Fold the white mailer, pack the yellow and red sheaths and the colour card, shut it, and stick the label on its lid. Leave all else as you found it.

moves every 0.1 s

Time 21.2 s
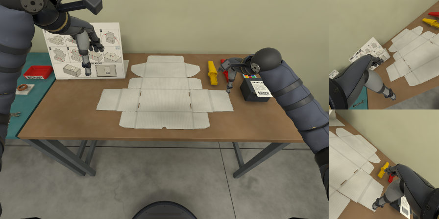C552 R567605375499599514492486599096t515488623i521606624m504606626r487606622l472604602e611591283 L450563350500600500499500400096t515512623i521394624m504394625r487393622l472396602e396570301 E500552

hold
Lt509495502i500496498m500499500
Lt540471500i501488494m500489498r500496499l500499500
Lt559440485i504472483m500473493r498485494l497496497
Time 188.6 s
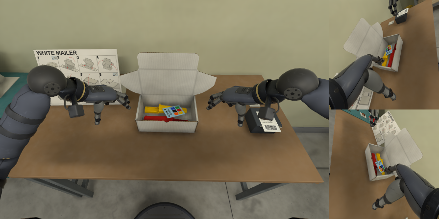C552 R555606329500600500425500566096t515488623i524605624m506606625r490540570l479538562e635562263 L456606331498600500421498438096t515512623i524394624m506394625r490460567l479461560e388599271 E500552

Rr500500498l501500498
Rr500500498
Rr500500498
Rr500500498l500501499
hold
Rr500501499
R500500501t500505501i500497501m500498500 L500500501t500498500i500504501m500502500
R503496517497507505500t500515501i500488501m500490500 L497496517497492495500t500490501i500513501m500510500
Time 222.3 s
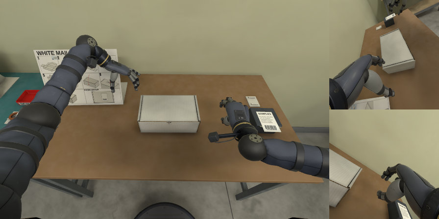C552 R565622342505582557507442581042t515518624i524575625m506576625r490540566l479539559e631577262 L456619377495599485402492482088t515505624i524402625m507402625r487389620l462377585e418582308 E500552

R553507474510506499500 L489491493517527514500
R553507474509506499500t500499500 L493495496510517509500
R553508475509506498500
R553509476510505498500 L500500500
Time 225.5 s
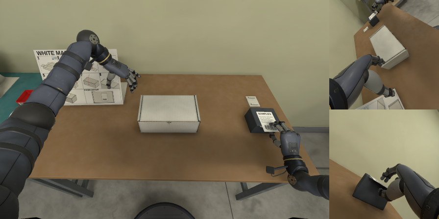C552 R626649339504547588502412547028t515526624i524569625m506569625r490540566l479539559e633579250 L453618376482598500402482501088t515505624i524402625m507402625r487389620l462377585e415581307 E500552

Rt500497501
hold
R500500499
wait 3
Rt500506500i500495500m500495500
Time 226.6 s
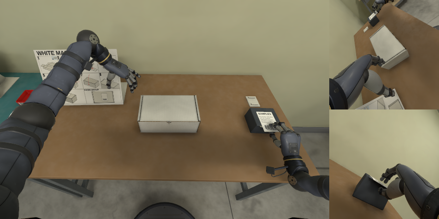C552 R626649339504547588502412547018t515531625i524564626m506564625r490540566l479539559e633579250 L453618376482598500402483501088t515505624i524402625m507402625r487389620l462377585e415581307 E500552

Rt500505500i500494500m500495500
Rt500505500i500494500m500495500
Rt500505500i500494500m500495500
Rt500505500i500494500m500495500
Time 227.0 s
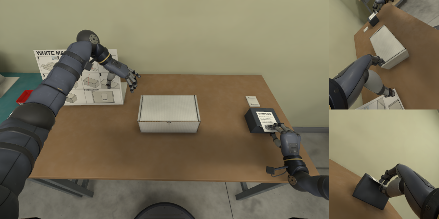C552 R626649339504547588502412547005t515536625i524556626m506557625r490540566l479539559e633579250 L453618376483598500402483501088t515505624i524402625m507402625r487389620l462377585e415581307 E500552

Rt500505500i500494500m500495500
Rt500505500i499499500m500499500
Rt500505498i499496498m500498498
Rt501511496i498493497m499495497r500500498l500500498
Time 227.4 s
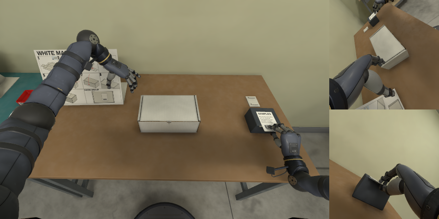C552 R626648339504547588502412547002t515539625i524555627m507556626r490540566l479539559e633579250 L453618376483598500402483501088t515505624i524402625m507402625r487389620l462377585e415581307 E500552

Rt502515493i497488495m499491495r500500497
Rm499491496l501500497
Rr500500497
Rr500500497l501501498
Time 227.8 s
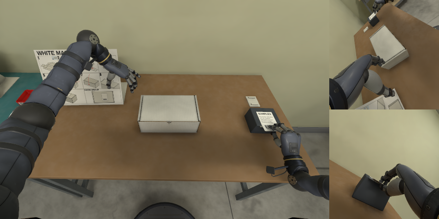C552 R626648339504547588502412547000t515542623i524554626m506554625r491540563l479539557e633579250 L453618376483598500402483501088t515505624i524402625m507402625r487389620l462377585e415581307 E500552

Rl501500498
Rr499500497l500500498
R500496498l500500498
R499486496r500500497l500500498
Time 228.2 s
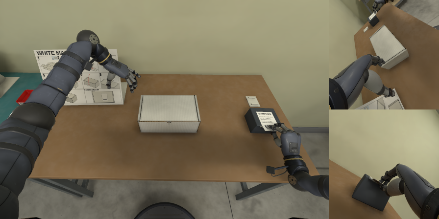C552 R626647339504547588502412547000t515542623i524554626m506554625r490540560l479540554e633578250 L453618376483598500402483501088t515505624i524402625m507402625r487389620l462377585e415581307 E500552

R499471492
R500456490r500501498l500501498
R495450492
R485450495501501500500
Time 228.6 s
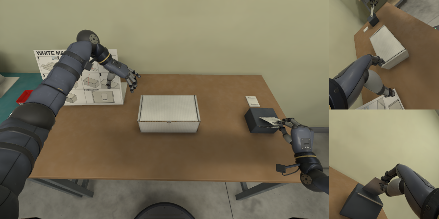C552 R625631336504548588503412548000t515542623i523552625m506553625r490541557l479541552e638564244 L453618376482598500402482501088t515505624i524402625m507402625r487389620l462377585e415581307 E500552

R471461501501503500500t501512496r500501499l500501499
R455480508500505500500
R445492512500506500500
R442496513501506500500r499501499
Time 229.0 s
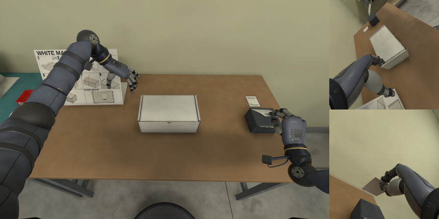C552 R607620338511548587506412547000t515542623i523552625m506553625r490542556l478541551e639562244 L453618376482598500402482501088t515505624i524402625m507402625r487389620l462377585e415581307 E500552

R442496513501506500500e489534526
R442496513500506500500
R442496513500506500500
R442497512500506500500
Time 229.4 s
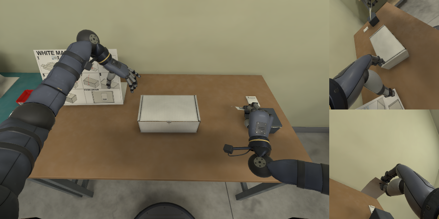C552 R582618344519547586511412546000t515542623i523552625m506553625r490542556l478542551e632579256 L453618376482598500402482501088t515505624i524402625m507402625r487389620l462377585e415581307 E500552

R442498512
R443499513501499499500e468534530
R444500513502496499500e468527528
R444501513502494500500e467524525
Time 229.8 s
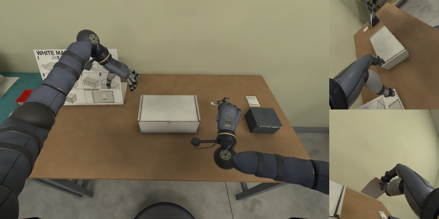C552 R557617350520546587510411545000t515542623i523552625m506553625r490542556l478542551e617595269 L453618376482598500402482501088t515505624i524402625m507402625r487389620l462377585e415581307 E500552

R444502512502493500500e466522523
R444501512502492500500e465518523
R444501512502492500500e464515522
R445501512502493500500e462513520
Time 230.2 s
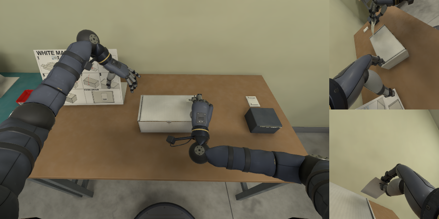C552 R531618356510543590505410543000t515542623i523552625m506553625r490542556l478542551e601604279 L453618376482598500402482501088t515505624i524402625m507402625r487389620l462377585e415581307 E500552

R444501512502493500500e461512519
R444501512501493500500e460509518
R457501509501494500500e469505513
R481500504
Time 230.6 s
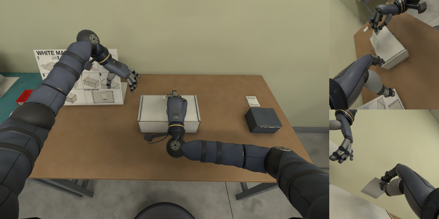C552 R508619361502541591501409541000t515542623i523552625m506553625r490542556l478542551e585608287 L453618376483598500402483501088t515505624i524402625m507402625r487389620l462377585e415581307 E500552

R497500500
hold
hold
Rt501512495i498492497r500501500
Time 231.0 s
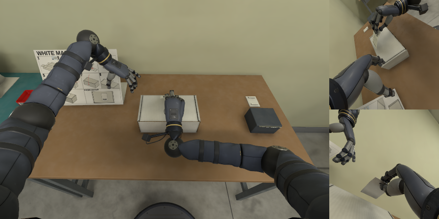C552 R507619362501541591501409541000t515542623i523552625m506553625r490542556l478542551e584608287 L453618376482598500402482501088t515505624i524402625m507402625r487389620l462377585e414581307 E500552

hold
R500500501
hold
R501500500
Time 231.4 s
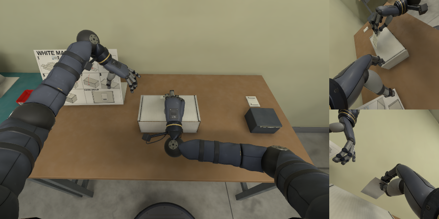C552 R507619362501541591501409541000t515542623i523552625m506553625r490543556l478542551e584608287 L453618376483598500402483501088t515505624i524402625m507402625r487389620l462377585e415581307 E500552

hold
hold
R499508500 L509502500
R499515500 L519504500
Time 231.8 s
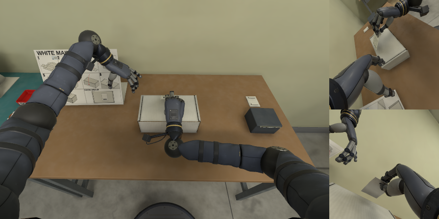C552 R507621362501541591500409541000t515542623i523552625m506553625r490543556l478542551e584608287 L456618376483598500402483501088t515505624i524402625m507402625r487389620l462377585e416581307 E500552

R500517498 L524506500
R500517497 L523506500
R500516495 L523506500
R500515492 L522505500
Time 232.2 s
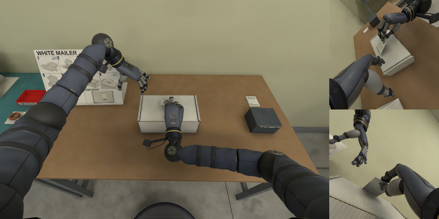C552 R507628360501541591501409541000t515542623i523552625m506553625r490543556l478542551e582611285 L466621376482598500402482501088t515505624i524402625m507402625r487389620l462377585e421583309 E500552

R500516491e498504497 L522505500
R500515492 L524506500
R500508496 L535511500
Rt500511496i499492497 L545517499
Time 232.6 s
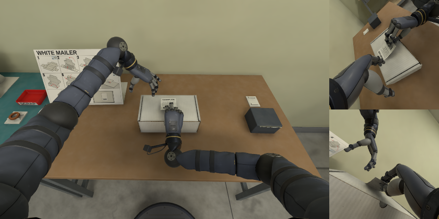C552 R507633358501541591501409541000t515542623i523552625m506553625r490543556l478542551e581612283 L479625376483598500402483501088t515505624i524402625m507402625r487389620l462377585e429584310 E500552

L546519499
L540519499
L526517498e516502501
L512515497
